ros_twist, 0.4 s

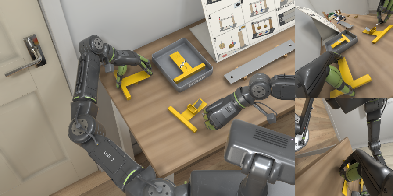R 374 63 825, 30 37 -88, -70 71 6, 1, tips 15 34 124, 16 57 126, 7 45 63, -10 43 56, -22 42 51. L 564 320 819, -15 -12 -98, -44 89 -4, 96, tips 15 17 121, 21 -107 124, 4 -105 126, -12 -102 121, -27 -102 103. Base. Camera -382 176 2139, 55 6 -84, 2 -100 -6

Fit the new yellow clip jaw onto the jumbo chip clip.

right_twist: {linear: {x: 0.000, y: 0.000, z: 0.000}, angular: {x: 0.00, y: 0.00, z: 0.00}}
right_gripper: {position: 0.000}
right_thumb: {thumb_x: 0.000, thumb_y: 0.000, thumb_z: 0.000}
right_index: {index_x: 0.000, index_y: 0.000, index_z: 0.000}
right_middle: {middle_x: 0.000, middle_y: 0.000, middle_z: 0.000}
right_ring: {ring_x: 0.000, ring_y: 0.000, ring_z: 0.000}
right_little: {little_x: 0.000, little_y: 0.000, little_z: 0.000}
left_twist: {linear: {x: -0.001, y: -0.002, z: 0.022}, angular: {x: 0.00, y: 0.00, z: 0.00}}
left_gripper: {position: 0.093}
left_thumb: {thumb_x: 0.000, thumb_y: 0.000, thumb_z: 0.000}
left_index: {index_x: 0.000, index_y: 0.000, index_z: 0.000}
left_middle: {middle_x: 0.000, middle_y: 0.000, middle_z: 0.000}
left_ring: {ring_x: 0.000, ring_y: 0.000, ring_z: 0.000}
left_little: {little_x: 0.001, little_y: 0.003, little_z: 0.004}
cmd_vel: {linear: {x: 0.000, y: 0.000}, angular: {z: 0.000}}
